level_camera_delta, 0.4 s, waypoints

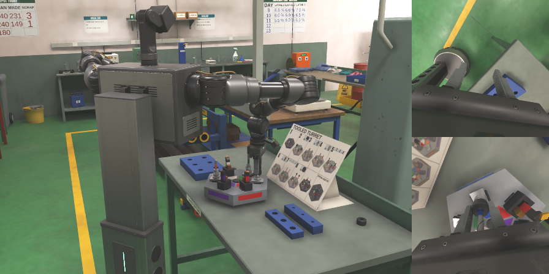R 216 634 1685, 0 100 0, -36 0 -93, 34. L -358 520 2070, 0 100 0, 71 0 71, 58. Base. Camera 751, -1 27 96, 100 2 0

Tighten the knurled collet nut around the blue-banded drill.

R500500500499610500466 L500500500500500500500 B500500500
